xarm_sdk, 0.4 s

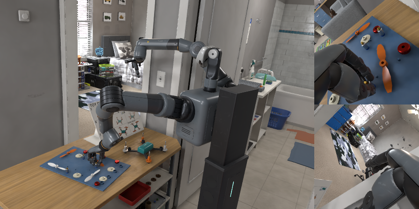R 685 -26 470, 24 -36 -90, 86 -36 37, 96, tips 17 -13 122, 29 106 123, 6 107 125, -18 107 121. L 429 407 35, 1 2 -100, -93 -38 -2, 7, tips 17 -35 124, 24 -57 125, 6 -60 125, -13 -40 67. Base. Camera -689 1024 828, 70 -64 -32, -65 -75 8
right.set_servo_cartesian([685.3, -26.3, 470.1, 157.8, 12.7, 62.4])
right.set_gripper_position(850)
right.move_thumb(16.9, -12.7, 121.9)
right.move_index(29.1, 106.0, 123.5)
right.move_middle(5.6, 107.0, 124.6)
right.move_ring(-18.0, 106.8, 121.1)
left.set_servo_cartesian([429.1, 406.9, 34.7, -178.9, 0.6, -67.7])
left.set_gripper_position(63)
left.move_thumb(17.0, -34.8, 124.0)
left.move_index(24.4, -57.3, 125.0)
left.move_middle(5.6, -59.7, 124.9)
left.move_ring(-13.1, -40.2, 67.1)
base.move(0.0, 0.0, 0.0)

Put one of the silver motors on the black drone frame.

right.set_servo_cartesian([685.2, -26.5, 469.9, 157.8, 12.7, 62.4])
right.move_thumb(16.8, -12.7, 121.9)
right.move_index(29.1, 105.9, 123.5)
left.set_servo_cartesian([428.2, 405.9, 46.8, -178.9, 0.6, -67.7])
left.set_gripper_position(0)
left.move_thumb(18.1, -44.3, 121.7)
left.move_index(24.4, -55.2, 124.0)
left.move_middle(5.6, -54.1, 123.0)
left.move_ring(-13.1, -40.3, 62.4)
